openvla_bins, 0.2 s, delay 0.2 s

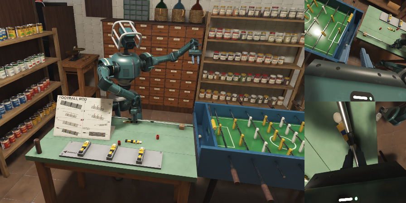R -145 157 1733, -4 90 43, 16 -42 90, 14. L 383 -339 1819, 1 96 -29, -100 -2 -7, 32. Base. Camera 927, 4 -90 -44

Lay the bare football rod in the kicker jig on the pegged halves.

129 120 123 128 128 128 0 128 128 128 128 128 128 73 128 128 128
